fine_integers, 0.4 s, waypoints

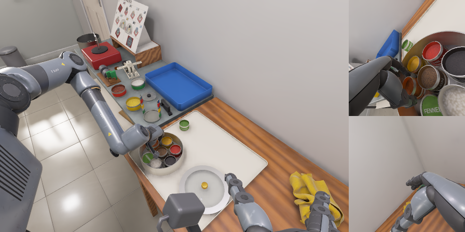R 563 -125 1261, 49 76 -43, 84 -55 -1, 96, tips 17 -13 122, 29 106 123, 6 107 125, -18 107 121. L 412 342 847, -17 24 -96, -73 -68 -4, 32, tips 16 -12 124, 26 -77 125, 6 -44 64, -13 -42 57. Base. Camera 411 -214 1543, 13 70 -70, 97 -23 -5
56268,-12517,126060,-20216,-10849,-12593,9600,1683,-1271,12193,2906,10595,12350,560,10699,12462,-1797,10678,12109,41153,34152,84703,-27219,11666,3781,3151,1630,-1244,12376,2627,-7710,12532,560,-4382,6436,-1343,-4164,5744,0,0,0

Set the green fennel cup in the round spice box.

56256,-12506,126067,-20215,-10849,-12595,9600,1682,-1266,12194,2905,10594,12350,560,10697,12462,-1797,10676,12109,41150,34156,84994,-27223,11665,3776,3693,1633,-1015,12374,2716,-8289,12529,560,-4345,7343,-1330,-4042,6572,-15,1,2
